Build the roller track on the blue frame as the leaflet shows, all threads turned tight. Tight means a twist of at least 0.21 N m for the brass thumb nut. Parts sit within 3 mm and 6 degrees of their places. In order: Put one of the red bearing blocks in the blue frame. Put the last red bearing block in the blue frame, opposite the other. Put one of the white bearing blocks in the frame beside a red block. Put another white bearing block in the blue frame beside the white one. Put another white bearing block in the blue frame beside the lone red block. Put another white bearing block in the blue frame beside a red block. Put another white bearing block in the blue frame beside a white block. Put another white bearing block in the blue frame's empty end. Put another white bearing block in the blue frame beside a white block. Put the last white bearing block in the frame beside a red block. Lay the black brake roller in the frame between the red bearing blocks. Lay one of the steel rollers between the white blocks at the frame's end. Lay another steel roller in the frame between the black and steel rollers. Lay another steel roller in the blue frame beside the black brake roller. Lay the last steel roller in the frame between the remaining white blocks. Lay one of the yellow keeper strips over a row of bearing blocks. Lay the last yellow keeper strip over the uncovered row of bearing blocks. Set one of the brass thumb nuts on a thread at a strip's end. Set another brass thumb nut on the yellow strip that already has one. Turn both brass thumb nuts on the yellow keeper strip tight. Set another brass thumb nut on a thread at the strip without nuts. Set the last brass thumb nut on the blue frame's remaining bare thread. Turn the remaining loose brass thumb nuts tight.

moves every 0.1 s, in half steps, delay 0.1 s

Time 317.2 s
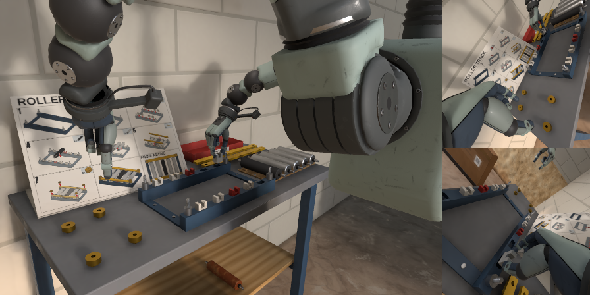C517 R498580480501600500429501430012t513522604i513555605m505538553r492536547e573502473 L452550372500600501533501406028t513489604i512433605m505463562r492466555e500451328

hold
hold
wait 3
R503500500500500503500
R501502501501500504500
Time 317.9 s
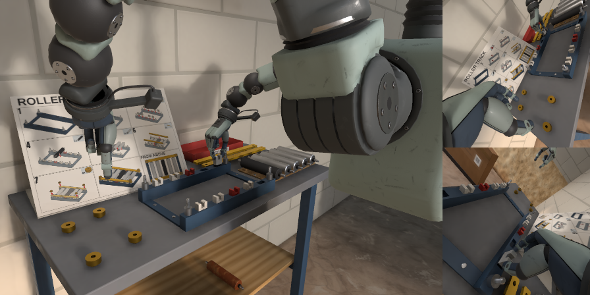C517 R498580480501600500429501430012t513522604i513555605m505538553r492536547e573502473 L452550372500600501533501406028t513489604i512433605m505463562r492466555e500451328

R501506501504500504500
R503508500504500504500
R503508500
R503508500
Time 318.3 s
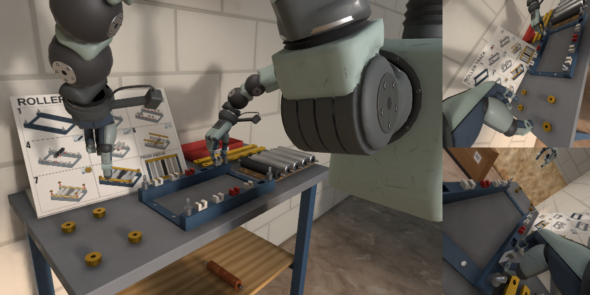C517 R498582480498600502428500430012t513522604i513555605m505538553r492536547e574502473 L452550372500600501533501406028t513489604i512433605m505463562r492466555e500451328

R501506499
hold
hold
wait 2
R503504500t500508498i501492498
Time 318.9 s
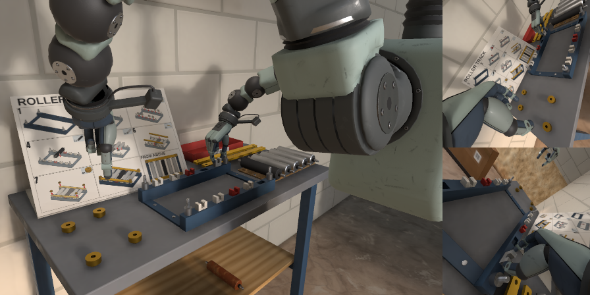C517 R498583480498600502429500430012t513522604i513556605m505538553r492536547e574503473 L452550372500600501533501406028t513489604i512433605m505463562r492466555e500451328

R503510500t500501500i500499500
Rt500499500i500501500
R503504497
Rt500499500i500501500
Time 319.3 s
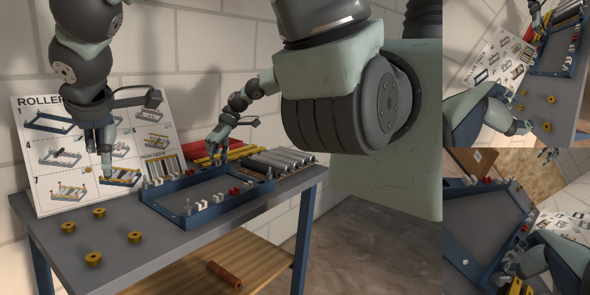C517 R498584481498600502429500430014t513521604i512557605m505538553r492536547e574504473 L452550372500600501533501406028t513489604i512433605m505463562r492466555e500451328

R503498500t500499500
R501490499t500495500i500505500
R500478497t500489500i500510500m500499504r500499504
R500466497t500488500i500509500m500498506r500498505
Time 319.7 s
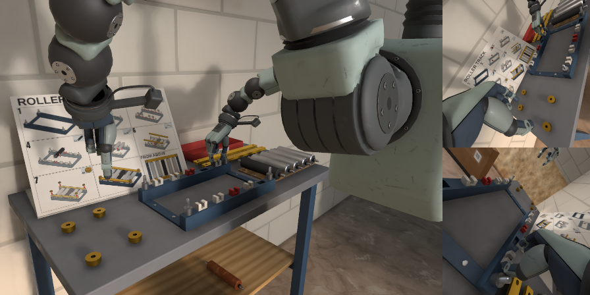C517 R498584480498600502429500430018t513519604i512560605m505538553r492536547e574504473 L452550372500600501533501406028t513489604i512433605m505463562r492466555e500451328

R501456499t500490500i500505500m500498506r500498506
R504456496t500497500m500500505r500499504
R508456491t500501500m500501504r500500503
R525454477e531468505
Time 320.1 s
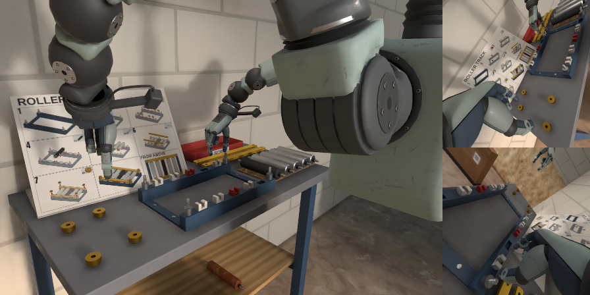C517 R498574479498600502428500430030t513509604i512567605m505536561r492533554e576497473 L452550372500600501533501406028t513489604i512433605m505463562r492466555e500451328

R545452460e552458509
R565462440r500500501e568456511
R576474429e575462509
R573484431
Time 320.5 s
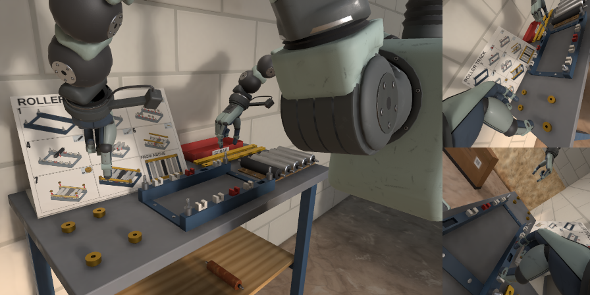C517 R510567468498600503428500430029t513511604i512567605m505537562r492534555e590488475 L452550372500600501533501406028t513489604i512433605m505463562r492466555e500451328

R562490443
R543496459
R527498476
R514498489
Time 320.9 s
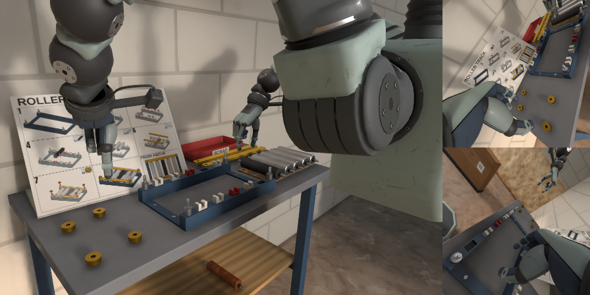C517 R519565460498600503428500430029t513511604i512567605m505537562r492534556e599485475 L452550372500600501533501406028t513489604i512433605m505463562r492466555e500451328

hold
hold
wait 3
R499500499
hold
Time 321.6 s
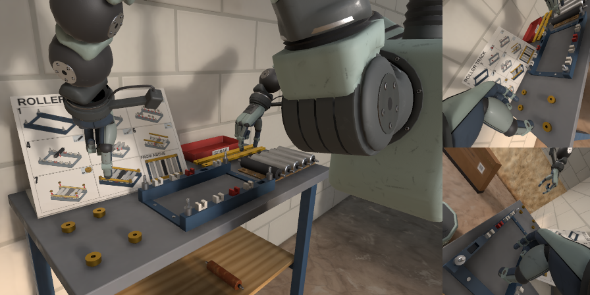C517 R520565459498600502428500430029t513511604i512567605m505537562r492534556e600485475 L452550372500600501533501406028t513489604i512433605m505463562r492466555e500451328

hold
hold
B503498500
B512492501
B525484501
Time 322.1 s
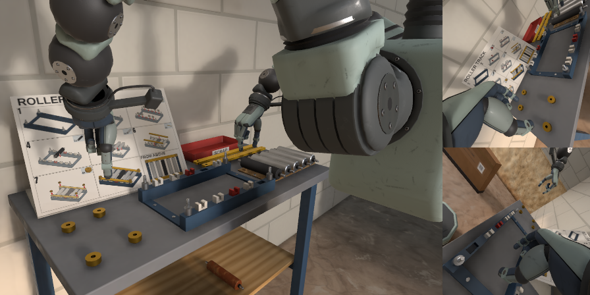C517 R519565459498600503428500430029t513511604i512567605m505537562r492534556e599485476 L452550372500600501533501406028t513489604i512433605m505463562r492466555e500451328

B537477502
B545473502
B548472502
B546473501
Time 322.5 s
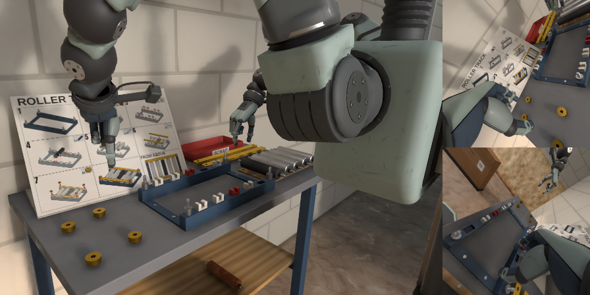C517 R515565475498600503429500430029t513511604i512567605m505537562r492534556e595485491 L449550388500600501534501406028t513489604i512433605m505463562r492466555e497451344

B538477502
B527483502
B514492501
hold
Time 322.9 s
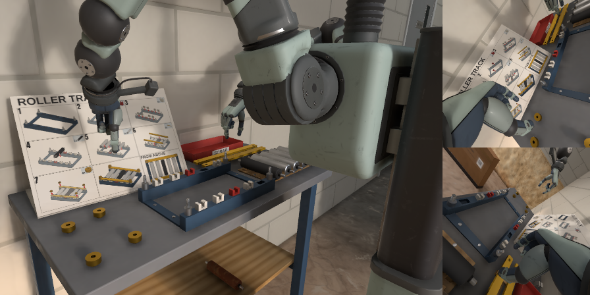C517 R510566494498600502429500429029t513511604i512567605m505537562r492534556e590485510 L444550407500600500534500406028t513489604i512433605m505463562r492466555e493451362

hold
hold
hold
hold
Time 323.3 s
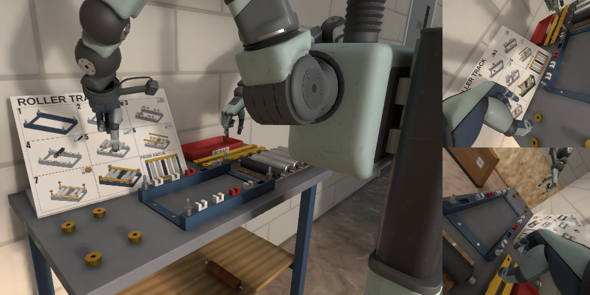C517 R510565493498600503429500429029t513511604i512567605m505537562r492534556e590485511 L444550406500600501534501406028t513489604i512433605m505463562r492466555e492451363

hold
hold
hold
hold
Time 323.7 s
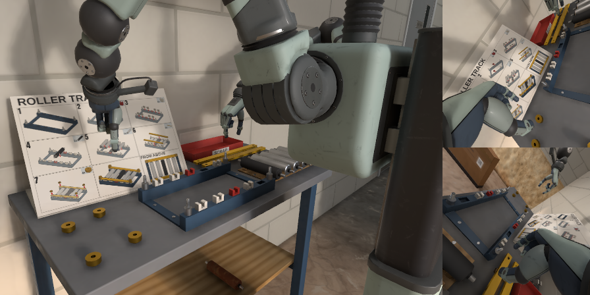C517 R510565494498600502429500429029t513511604i512567605m505537562r492534556e590485511 L443550407500600501534500406028t513489604i512433605m505463562r492466555e492451363

hold
R492500503499508499500t500499500i500502500
R480502508497520497500
R462502513496536496500
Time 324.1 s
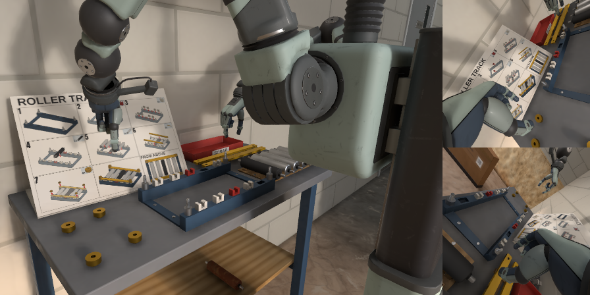C517 R509565495499600502426500432029t513510604i512568605m505537562r492534556e588485511 L443550407500600501534501406028t513489604i512433605m505463562r492466555e492451363

R443502520492554494500
R426504525489570494500
R414504530484580496500
R411504532483584497500
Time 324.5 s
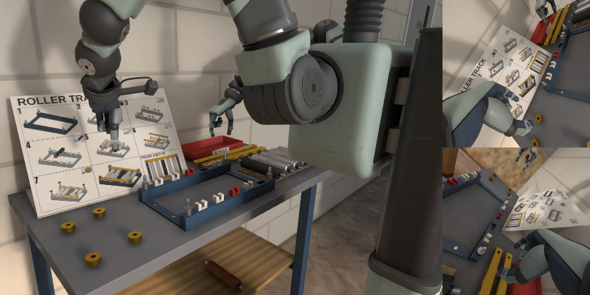C517 R495566499502600494405501468030t513510604i512569605m505537562r492534556e580488510 L444550407500600501534501406028t513489604i512433605m505463562r492466555e492451363

R411506532483584500500e438528489
R414506532486584503500e434530484
R418508531487582504500e429530477
R429524525489570506500
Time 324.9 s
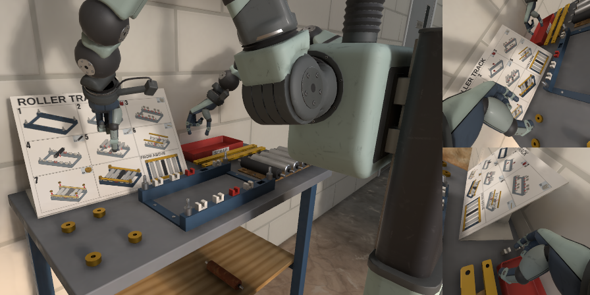C517 R476568505495598482404500528030t513510604i512569605m505537562r492534556e566494507 L443550407500600501534501406028t513489604i512433605m505463562r492466555e492451363

R445548518492556506500
R467570513496536504500
R484578507499518504500
R497564503500508503500
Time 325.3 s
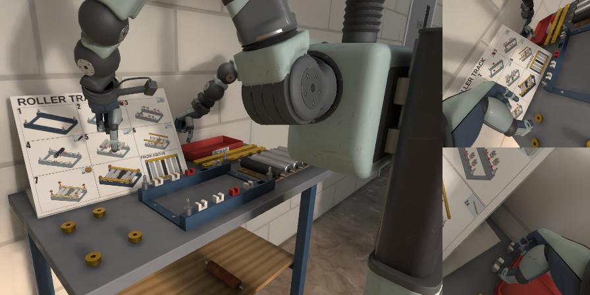C517 R465579509486597479420501560030t513510604i512569605m505537562r492534556e556504504 L443550406500600501534501406028t513489604i512433605m505463562r492466555e492451363

R503540500
R504518499
hold
hold
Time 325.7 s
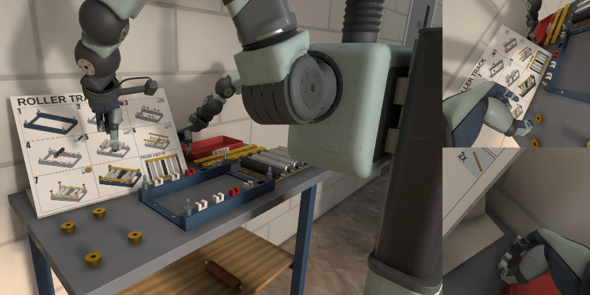C517 R465587509484597480421500561030t513510604i512569605m505537562r492534556e555507504 L443550407500600501534501406028t513489604i512433605m505463562r492466555e492451363

hold
hold
R504504499t500504500i500496500
R506512494t500508500i500493500
R504516493t500511500i500490500
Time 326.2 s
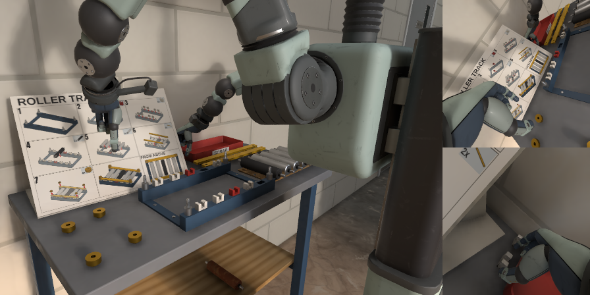C517 R465588509484597480421500561026t513513604i512566605m505537562r492534556e555508504 L443550406500600501534501406028t513489604i512433605m505463562r492466555e492451363

R503516494t500504500i500494500
Rt500504499i501495499r500500499
Rt500499500i500499500r500501500
Rt500502500i500496500r500501500
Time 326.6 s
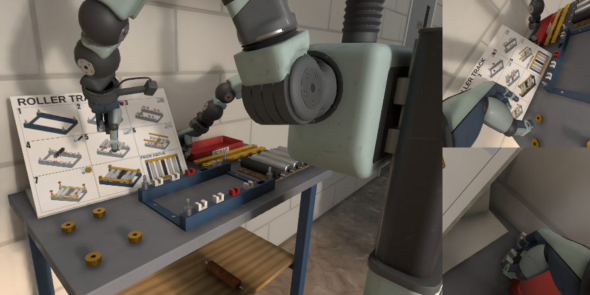C517 R465590508484597480421500561016t513519604i513559605m505537562r492534555e555509504 L443550406500600501534501406028t513489604i512433605m505463562r492466555e492451363

Rt500503501r500500501
hold
Rt500502500i500497500r500499500
Rt500508498i501491498m500500498r500500498
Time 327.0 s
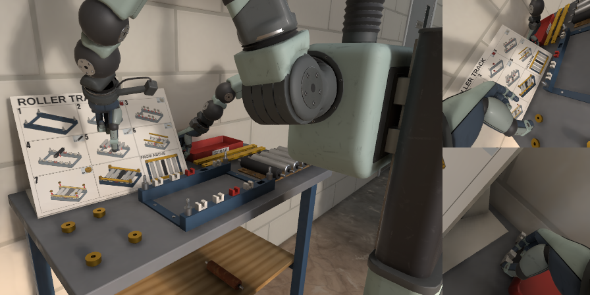C517 R465590508484597480421500561014t513521605i513557605m505537562r492534556e555509504 L443550406500600501534501406028t513489604i512433605m505463562r492466555e492451363

R501498499t501514496i502485496m500500497
R501486499t501514496r500500497
R503470500t501514496i502486496m500500497
R503442500t501513497i502487496r500500498
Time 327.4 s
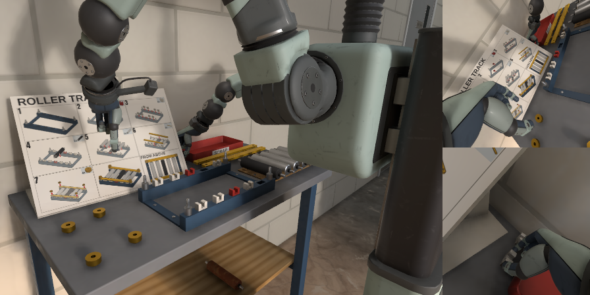C517 R465588508484597480421500561012t513522604i513555605m506537559r492534553e555507504 L443550407500600501534501406028t513489604i512433605m505463562r492466555e492451363

R504418499t501511497i502488497m500500497r500500498
R516402487500492500500i502489497r500500498e528446506
R531404475500482500500t500509498i501491498m500500497r500500498
R555432453500466500500t500508498i501492498r500500498
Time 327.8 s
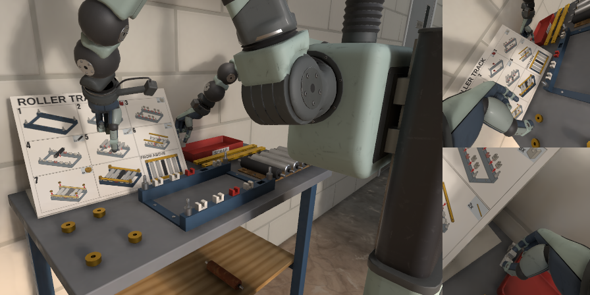C517 R467572506485597479419500558012t513522604i513556605m506537556r492534551e558499504 L443550406500600501534501406028t513489604i512433605m505463562r492466555e492451363

R575464434499452499500t500507499m500500498r500500498
R589486419499442499500t501506499i501493498r500501498
R593494415499438499500t501505499i501494498e569494527
R598500411497436500500m500500501
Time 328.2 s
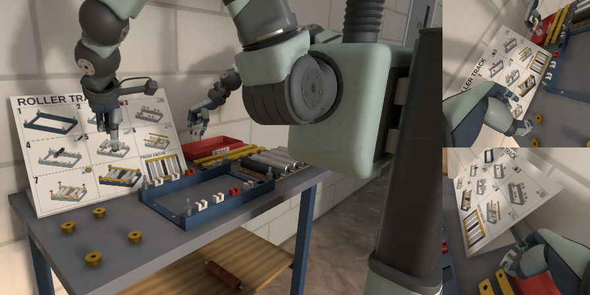C517 R483565492493597476404500527013t513521605i513555605m506537554r492534549e572491509 L443550407500600501534501406028t513489604i512433605m505463562r492466555e492451363

R596500410497436500500t500506499r500501501
R596500410499436499500t500510498i501491498r500501500
R596498410499436499500t501514496i502487496m500500499
R596500410499434499500t501515496i502486496r500501499
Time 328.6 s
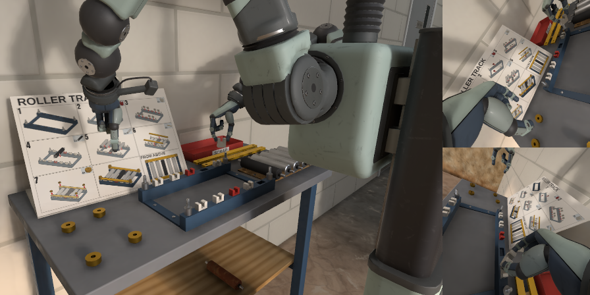C517 R506565471507597475403501475012t513522604i513555605m506537555r492536549e586489512 L443550407500600501534501406028t513489604i512433605m505463562r492466555e492451363

R595500411500436500500t501514496m500501498e516500501
R591508415500440500500t501513497i501487497r500500499
R584518422499444499500t501512497i501488497
R561534445499460499500t501511497
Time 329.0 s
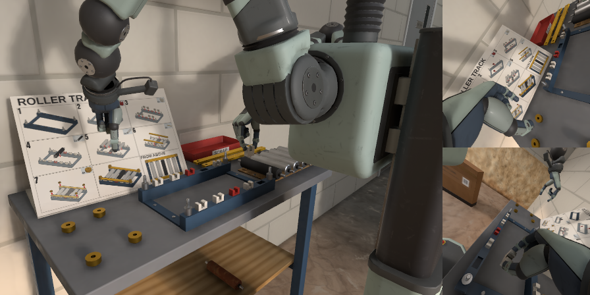C517 R525567454517597481423501436012t513522604i512555605m506538553r492536547e588489513 L444550407500600501534501406028t513489604i512433605m505463562r492466555e492451363

R535546468499478499500t501509498i502491498
R514548486499490499500t501506498i501493498
R507546496t501505499i501495499m500499501r500500501
R503540500t500503499i500496499m500499502r500499502
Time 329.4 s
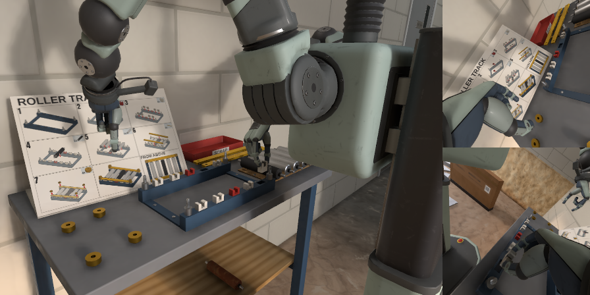C517 R529576450520596482430501428013t513521604i513556605m506538553r492536547e583493514 L443550407500600501534501406028t513489604i512433605m505463562r492466555e492451363

R503532500t500505499i500495499m500499503
R501518499t500507499i501494499
Rt500508498i501492498m500500501
Rm500501499r500501499
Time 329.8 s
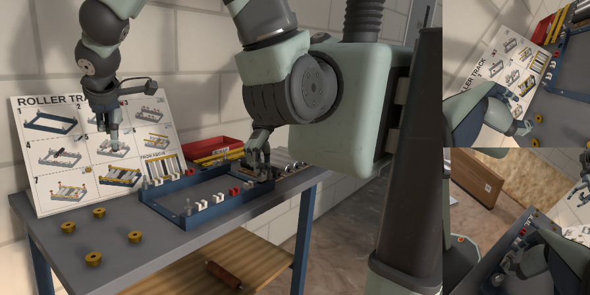C517 R529581450520596482430501428012t513521604i513556606m506537556r492535549e582496514 L443550407500600501534501406028t513489604i512433605m505463562r492466555e492451363

Rt501507499i501493498
Rt501506499
Rt500507499i501493498
Rt500508498
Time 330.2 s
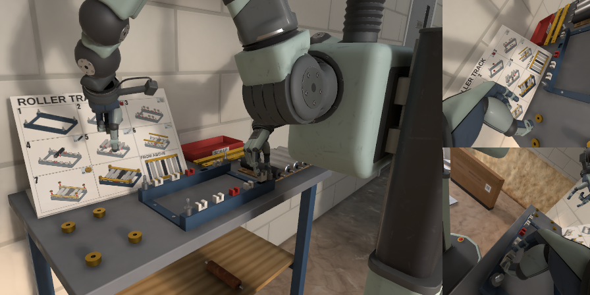C517 R529581450519596482430501428013t513521604i513555605m506538554r492536548e582496514 L443550407500600501534501406028t513489604i512433605m505463562r492466555e492451363

hold
Ri501493498m500500499
Rt501509498i501491498r500500499
Rt501510498i502490498
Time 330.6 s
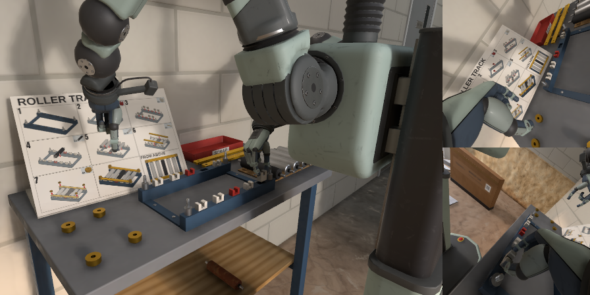C517 R529581450519596482430501429013t513522604i512556605m506538554r492536548e582496514 L443550407500600501534501406028t513489604i512433605m505463562r492466555e492451363

R501500499500500503500i502489497m500500499
R501500499500502506500
R503504497501502507500t501508498i501491497
R503508497500502506500t501507498i501493498
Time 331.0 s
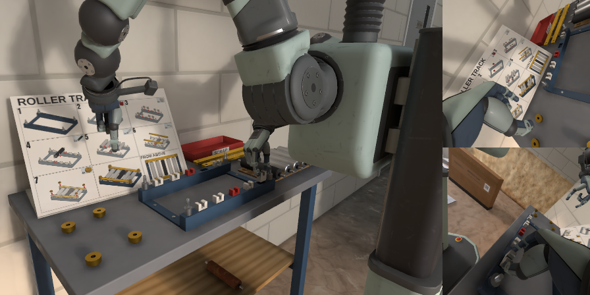C517 R529581450517597482429499429013t513521604i513555605m506538553r492536547e582497514 L443550407500600501534501406028t513489604i512433605m505463562r492466555e492451363

R503510497t501507499
R501508499500500503500t501509498i501492498m500500501
R501504499t501513497i501489497
R501502499m499500500
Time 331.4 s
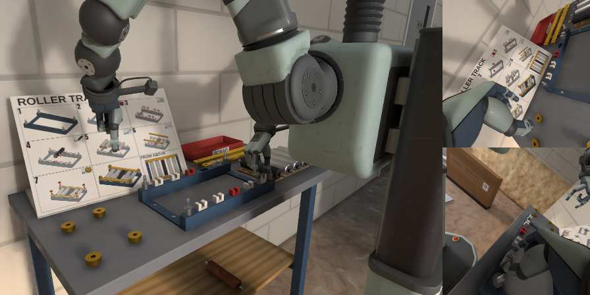C517 R529583449514597482429498429013t513521604i513555605m506538553r492536547e583498515 L443550407500600501534501406028t513489604i512433605m505463562r492466555e492451363

Rt501512497m500500499
Rt501511497i502490497
Rt500510498
Rt500509498i501491498
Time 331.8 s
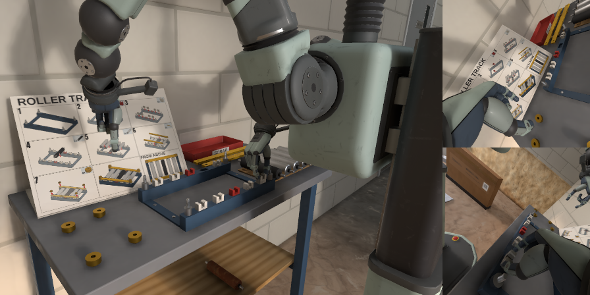C517 R529583449514597482429498429012t513522604i513555605m506538553r492536547e583499515 L443550407500600501534501406028t513489604i512433605m505463562r492466555e492451363

Ri501491498
Rt501510498
Rt500507498i501493498
R503506500t500502500i500498500
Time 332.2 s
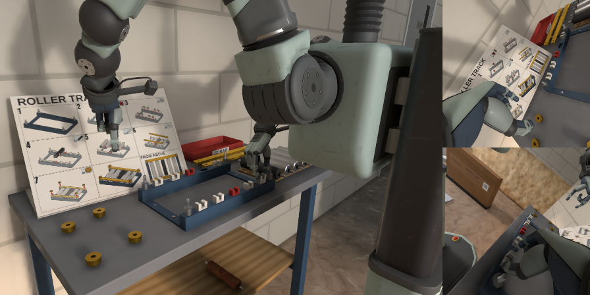C517 R529583449514597482429498429013t513522604i512556605m506538553r492536547e583499515 L443550407500600501534501406028t513489604i512433605m505463562r492466555e492451363

R503512500t500499500i500501500
R501510499
R501506499t500499500i500501500
Rt500499500
